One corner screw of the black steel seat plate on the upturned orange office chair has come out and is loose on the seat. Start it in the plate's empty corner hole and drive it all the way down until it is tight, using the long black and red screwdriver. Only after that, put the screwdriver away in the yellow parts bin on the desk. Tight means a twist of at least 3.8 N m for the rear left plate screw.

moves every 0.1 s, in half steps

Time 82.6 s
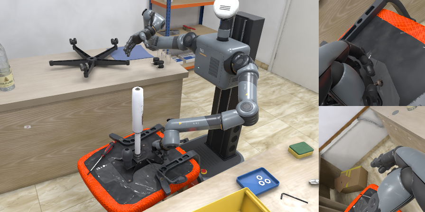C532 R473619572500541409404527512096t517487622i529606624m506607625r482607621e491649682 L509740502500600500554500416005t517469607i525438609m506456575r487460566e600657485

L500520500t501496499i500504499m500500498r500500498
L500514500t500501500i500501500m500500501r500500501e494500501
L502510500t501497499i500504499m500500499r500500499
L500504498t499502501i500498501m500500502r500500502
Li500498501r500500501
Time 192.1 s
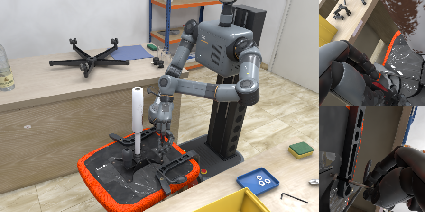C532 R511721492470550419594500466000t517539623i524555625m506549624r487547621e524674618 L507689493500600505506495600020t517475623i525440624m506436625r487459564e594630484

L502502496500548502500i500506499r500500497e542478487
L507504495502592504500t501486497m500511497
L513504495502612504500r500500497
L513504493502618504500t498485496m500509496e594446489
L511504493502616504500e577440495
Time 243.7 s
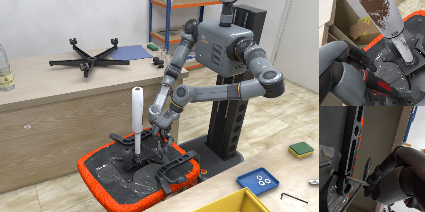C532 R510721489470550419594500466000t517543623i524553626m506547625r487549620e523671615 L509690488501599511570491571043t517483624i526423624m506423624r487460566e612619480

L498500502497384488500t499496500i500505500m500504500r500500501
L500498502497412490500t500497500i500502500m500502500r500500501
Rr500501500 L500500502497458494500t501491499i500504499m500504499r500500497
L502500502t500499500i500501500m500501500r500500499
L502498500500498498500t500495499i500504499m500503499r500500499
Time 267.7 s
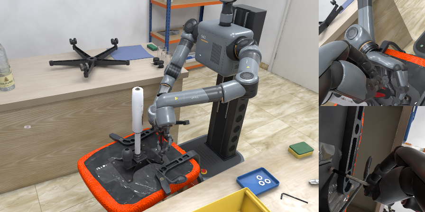C532 R509722488470550419594500465000t517544623i524554626m506546624r487554620e523670614 L509692488501599511510511401000t527453618i525441623m506437623r487458556e588622484

L496492502499612510500t494502501e396508546
L498494502499580508500t494507503i500499500m500501500r500500502e430498532
L498494500498540504500t493519505i501491501m500491501r500501504
L500494498498512502500t491528505i501484502m500484502r500501507
L500496500498496500500t491530504i501485501m500485501r500502510
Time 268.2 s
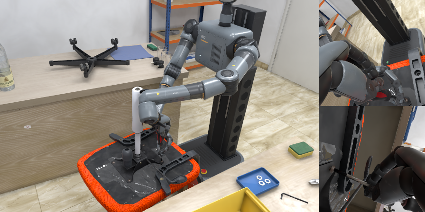C532 R509722489470550419594500465000t517543623i524553626m506546624r487554620e522671614 L509691488501599510454510412011t527460620i525433624m506432624r487459557e573623491

L498500502498458498500t490530503m500491501r500501510
L498504502499414492500t489520500r500500507
Rt501510497i499490497m500498499 L502500498499390490500t496504500i500499500r500500502e598488455
Rt500505498i499493497m500499499 L502498498499384492500t499496500
L502498500499384492500t502494500e613468467
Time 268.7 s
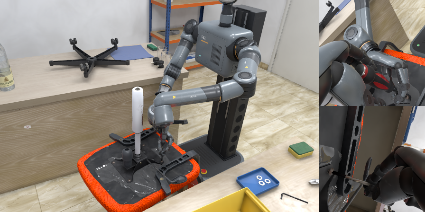C532 R510722488470550419594500466000t517544623i524554626m506546624r487554620e522672615 L509691487502600509527508404047t515487623i526423624m506423625r487460567e592621483

Rt500506498 L500498502501386492500
Rt500508498 L500498504501398494500e580454489
R500498502t501510497 L502498502501416494500
Rt501512496i499492497m500498499 L500498500498424496500e540448501
Rt501514495 L500500500498432496500
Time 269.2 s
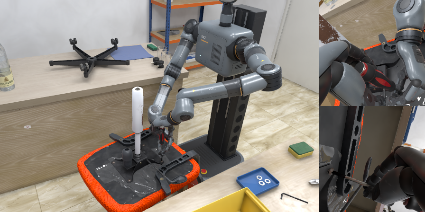C532 R510721489470550419594500465000t517542624i524552625m506545624r487554620e522671615 L509691488502600509592502461044t517484623i526423624m506423625r487460567e610609480

Ri499491497 L500496504500440496500
Rt501515494i499491496 L502498504500444496500
Rt501516494i499490496m500497498 L502500504500444496500e524514499
L500502504500436496500e527546497
R500500500 L500502504498424496500e516564502
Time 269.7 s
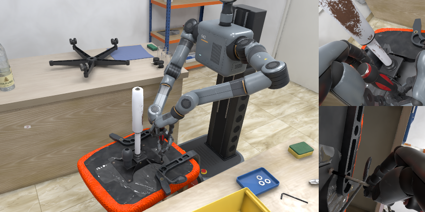C532 R510721489470550419594500466000t517543623i524553625m506545624r487554620e523671614 L509691488502599511599496516044t517484623i526423624m506423625r487460567e616609480

L498500502497414494500t500498500i500502500m500502500
L496498500497402492500i500501500
L496500500497390490500t501493500i500503500m500504499r500500498
L498500502497386490500t500497500i500503500m500503500r500500499
L498498502497390490500t500498500i500501500m500502500
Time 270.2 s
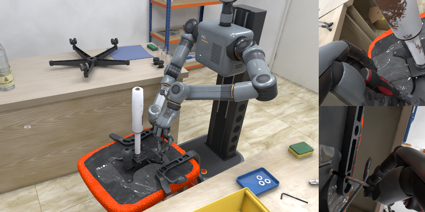C532 R510721489470550419594500465000t517542624i524552625m506545624r487554620e523671615 L508691488501599511545490589036t517480623i526426624m506427624r487460566e606623481

L500498502497428492500t500493499i500503500m500504499r500500499e436522511
L500498502498472496500t501487497i500505499m500506498r500500497
Lt502486497i500506499m500506498
Lt501503501i500499500m500497501r500500502
Li500499501m500499502
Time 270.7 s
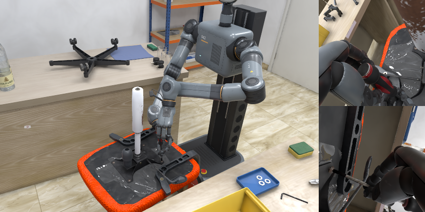C532 R509722488470550419594500465000t517542624i524552625m506545624r487554620e522671614 L508691488501599510514490598024t516473622i526431624m506432623r487460564e599626482

L493496507i500504501m500504502
L490498513500504500500t501501500i499510500m500510500
L493502509500510500500t501495500i500499500m500500499
L498502502500518500500t501486498i500501499m500502498r500500498
L502502498502550504500t501484497i500501499m500502498r500500497
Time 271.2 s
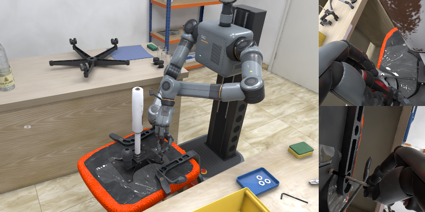C532 R510721489470550419594500465000t517542624i524552625m506545624r487554620e522671615 L507691490501599510521490597025t517476624i525433624m506435624r487460566e598626482

L506502497501588508500t501491499i500502500m500502500
L511500495501608510500t500493498i500503499m500504499r500500497e588454488
L511500495501612510500t498492498i500504499r500500497e573452494
L507500495503600510500t496490497i500505498m500505498e551456498
Re502500502 L505500493503588510500t495488497i500504499m500506498r500500497
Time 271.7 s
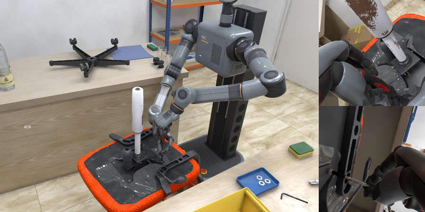C532 R510721488470550419594500466000t517542624i524552625m506545624r487554620e522671614 L509691489502600510590494543021t520473623i525433624m506436624r487460561e616616480

L505500495501580508500t496487497i500506499
L503500494501572506500t496486496i499508498r500499497
L502500496501566506500i499511498
L500500496501564506500t499488497i499512497m500503499r500499498
L500500498501566506500t501491498r500499498e470506498
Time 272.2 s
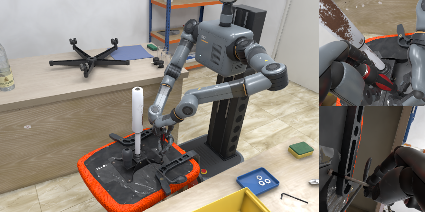C532 R510721489470550419594500466000t517543624i524553625m506545624r487554620e523671615 L509691488501600509598501479015t515468622i526431625m506440622r487459558e615610480

L500500502502572504500t502491498i499512497m500502500r500499499
L500500504502576504500r500499499
L500500502503586506500t502493498i499510498
L500500500503600508500t501495499e420542511
L500500502501610508500t502494498i500505499m500501500
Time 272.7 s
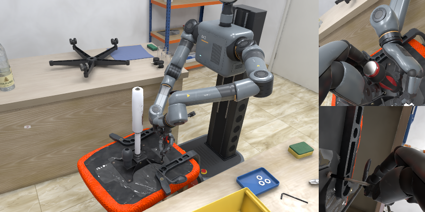C532 R512721488471550419594500466000t517544623i524554626m506546624r487554620e523672615 L509691488501599510556508417004t516461621i525438624m506442622r486458556e601619481

Ri499488495 L500500502501614508500t502494499i500504499
L502500502501614508500t502494498i500504499m500503499e391520538
R486498502 L502498500499614508500t501496499i500505499
R483498504 L500498500499590506500t500501500i500502500m500500501r500500501
L502498500500548502500t499512503i501493501m500491502r500501504
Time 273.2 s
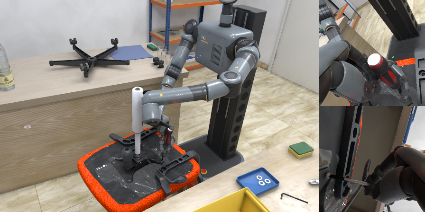C532 R512722488471550419594500466000t518545623i524556626m506546624r487554620e523672614 L508691488500599511460510409000t518455619i525442623m506445622r486457556e574624490

L504498498498516500500t499524505i501484502m500482503r500503507
L506498497498500498500t499526504i502482502m500481502r500501506
L504500498498468496500i502483501m500487501r500500506e524492485
L502502500497424492500i501486500r500500504
L504502498497394490500i501488500
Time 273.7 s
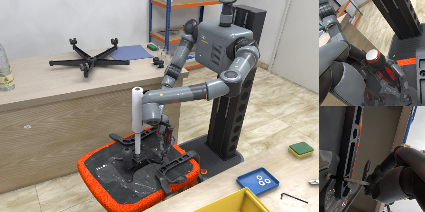C532 R512721489471550419594500466000t518546623i524556626m506546624r487554620e523672615 L508691488501600509478509403042t517483624i526424625m506424625r487459565e578623488

L504502498499384490500i501493500e612484457
Ri499489496 L500498500501382492500i500501500
L502496500499382492500i500505500e612460473
Re498504504 L504496500501390492500
L502496502501406494500i500504500
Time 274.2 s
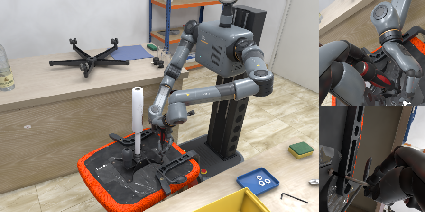C532 R510721489470550419594500465000t517543623i524553626m506545624r487554620e522672615 L509691488503600509573504432044t517484624i526421625m506423625r487460566e605616480

L500496502500418496500
L500500502500426496500i500501500e534454502
R498500502e500502502 L498496504500434498500
Re502496500 L499496508500440498500e524488501
L501498510500440498500e530520500
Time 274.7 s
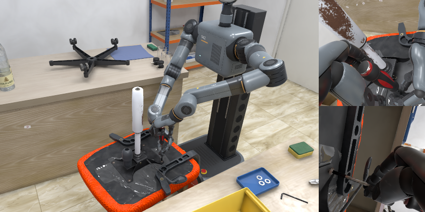C532 R510721489470550419594500466000t517543623i524553626m506545624r487554620e523671615 L508691488503600509600498491044t517484624i526423625m506423625r487460566e613606480

Re498500502 L501502508500432496500e528550499
L499498506500420496500e518566502
L500498504499410494500t500497500i500502500m500502500
L498498504499398494500t500495499m500502499
L496498504499390492500t500498500m500502500
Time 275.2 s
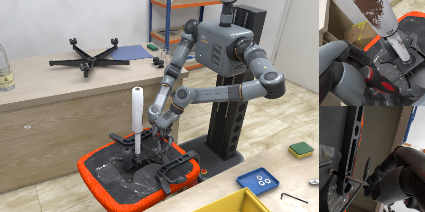C532 R510721489470550419594500466000t517543623i524553626m506545624r487554620e522671615 L509691488502599510576492564040t517482624i526424625m506425625r487460566e614620480

R500500500 L498500504499386492500t500498500m500501500
L500498504497392490500t501494499i500503499m500503499r500500499
Rt502516493i499491496 L501498506497434492500t501487497i500506499m500506498r500500497
L499498506498476496500t502485497i499507499m500507498
Lr500500497
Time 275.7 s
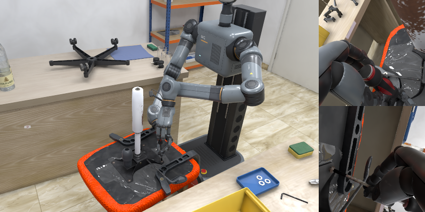C532 R509722488470550419594500465000t517542623i524552625m506545623r487554620e522671614 L508691488501600510514490599026t516474622i526430624m506430623r487460564e599630483

R506498503 Lt501505502i500498501m500497502r500500503
L498496502t501506502m500496502
L489494507t501506502i500498501m500498502e488492501
L482494512t501500500i500502500m500502500
R506498501 L487496509i499508500m500508500
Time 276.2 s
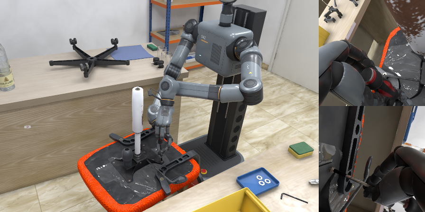C532 R509722489470550419594500465000t517542623i524552625m506544623r487554620e522671614 L506690489502600510514490598033t515479624i526429625m506429625r487460567e597629483

Rt501518493i499493497 Lt502494499i500501500m500501500
Lt502489498i500501499m500501499r500500499
Rt501513495i500495498m500499499 Lt502484497i500501499m500501498r500500497
Rt500505499i500498500 Lt502482496i500505499m500505498
R504500502t500499500i500501500m500501500 Lr500500497
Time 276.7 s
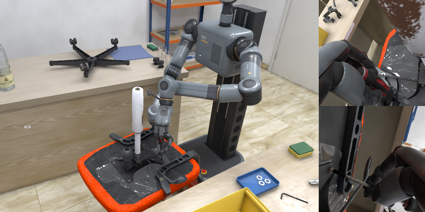C532 R509722488470550419594500465000t517541623i524552625m506545623r487554620e523671614 L506690489502599510514490598022t516472623i525432624m506434623r487460564e596629483

Rt500499500i500501500r500502500 Li499508498m500505499r500500497
Rt500498499i500502500m500503500r500503500 Lt502486497r500500497
Rt500498500i500503501r500504500 L506498499i499509498r500500497
R502502502t500495500i501508501m500509501r499506500 L512498497t503486496r500500497
Rt499489500i501511498m500514501r499511501 L516498498
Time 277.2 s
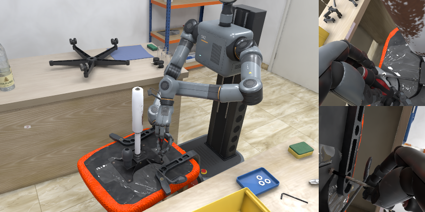C532 R510722489470550419594500466000t518538624i524554626m506548623r486559620e523671614 L507690489501600510514490598021t516471623i525432624m506434624r487460560e597629483

R500504500t499490500i501514499m500514501e494498501 L514498498m500505498r500499497
Rt499495500i501508498m500510501r500505500e492498501 L508498499502500500500
Ri500504500r500499500
Ri500499500r500497500 L500498500500500500500r500499499
Rm500501500
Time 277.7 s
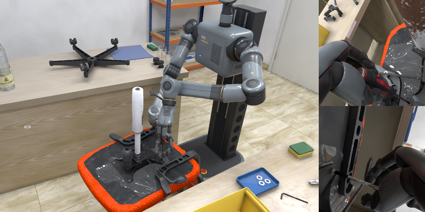C532 R510722488470550419594500466018t517529624i525565625m506563624r486566621e522671614 L509690489501599510515489598021t516471623i525432625m506434624r487458557e599628482

Rt500504500i500497500m500498500r500498500
Rt500505500i499494500m500495500r500495500
Rt500505500
Rt500505500i499494500m500495500r500495500
Rt500504500i499494500m500495500r500495500
